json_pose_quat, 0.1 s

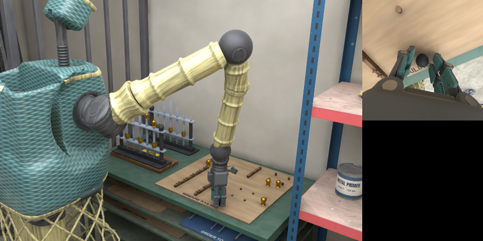R 472 -443 36, 0 0 -100, -65 -76 0, 44. Base. Camera -709 -1331 915, 69 65 -33, 69 -73 0
{"arm": {"position": [0.472, -0.443, 0.036], "rotation": [0.001, 0.939, -0.344, -0.001], "gripper": 0.044}, "base": [0.000, 0.000, 0.000]}

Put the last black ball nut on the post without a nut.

{"arm": {"position": [0.472, -0.443, 0.035], "rotation": [0.000, 0.939, -0.343, 0.000]}}
